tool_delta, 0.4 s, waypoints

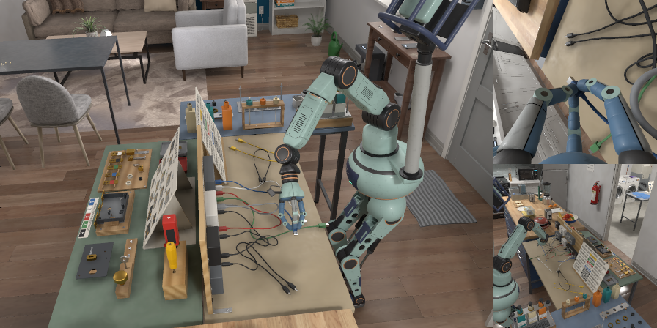R 148 994 1059, 6 68 -73, -8 73 68, 5, tips 0 -3 144, 12 6 147, -13 6 147. Base. Camera 1965, -1 57 82, 100 2 0

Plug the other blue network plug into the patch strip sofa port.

R527470424500537542495t500508495i483492491m517492491 B500500500
